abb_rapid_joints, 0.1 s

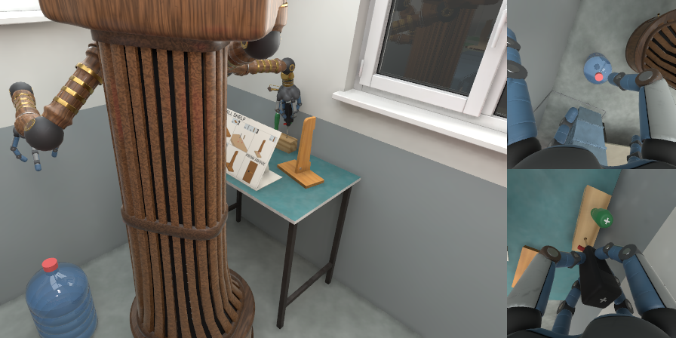R joints -41 66 92 79 -66 -73 17, 796 -274 215, 15 -12 -98, 53 -83 18, 34, tips 0 -27 176, 30 -8 178, 13 26 176, -22 9 175. L joints -15 -51 76 116 49 -95 84, 29 694 180, 0 1 -100, 65 -76 0, 90, tips 0 55 179, 146 0 157, 0 -55 179, -146 0 158. Torso joints 540. Base. Camera -1104 -491 964, 84 18 -50, 24 -97 5
T_ROB_R: MoveAbsJ [-40.7,65.7,91.8,79.5,-65.7,-73.1,16.6], vmax, fine, tool0;
T_ROB_R: g_MoveTo 34.2;
T_ROB_R: Set_thumb [0.0,-27.4,176.3];
T_ROB_R: Set_index [30.4,-8.2,177.8];
T_ROB_R: Set_middle [12.7,26.4,176.3];
T_ROB_R: Set_ring [-21.8,8.9,175.1];
T_ROB_L: MoveAbsJ [-15.4,-51.3,75.7,115.6,49.4,-95.1,84.2], vmax, fine, tool0;
T_ROB_L: g_MoveTo 90.2;
T_ROB_L: Set_thumb [0.0,54.7,178.9];
T_ROB_L: Set_index [146.3,0.0,157.3];
T_ROB_L: Set_middle [0.3,-55.1,178.8];
T_ROB_L: Set_ring [-145.8,-0.2,157.5];
Set_torso [540.4];
Set_base [0.0,0.0,0.0];

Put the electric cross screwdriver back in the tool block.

T_ROB_R: MoveAbsJ [-40.3,64.2,92.2,77.7,-64.6,-71.7,17.5], vmax, fine, tool0;
T_ROB_R: g_MoveTo 19.4;
T_ROB_R: Set_thumb [1.0,2.5,156.4];
T_ROB_R: Set_index [-18.7,-3.9,140.8];
T_ROB_R: Set_middle [3.7,-16.5,146.4];
T_ROB_R: Set_ring [13.9,3.5,149.2];
T_ROB_L: g_MoveTo 90.5;
T_ROB_L: Set_thumb [0.0,55.4,179.0];
T_ROB_L: Set_index [146.4,0.0,157.6];
T_ROB_L: Set_middle [0.3,-55.1,178.7];
T_ROB_L: Set_ring [-146.1,-0.2,157.3];
